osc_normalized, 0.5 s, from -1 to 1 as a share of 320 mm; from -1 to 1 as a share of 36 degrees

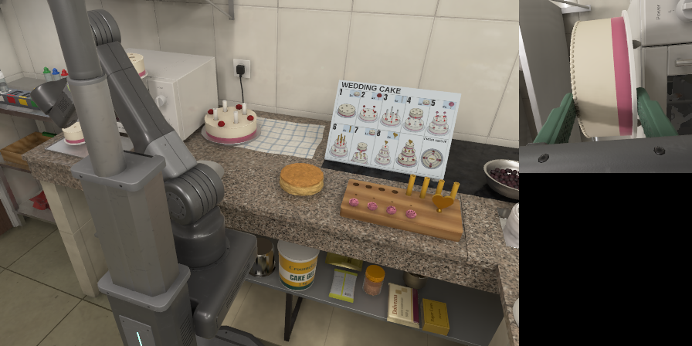R 417 520 335, 99 -13 4, 4 0 -100, 59. Base. Camera -577 -417 743, 78 30 -54, 35 -94 -1

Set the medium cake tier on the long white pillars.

[0.246, -0.296, 0.034, 0.001, -0.005, 0.018, 0.11, 0.000, 0.000, 0.000]
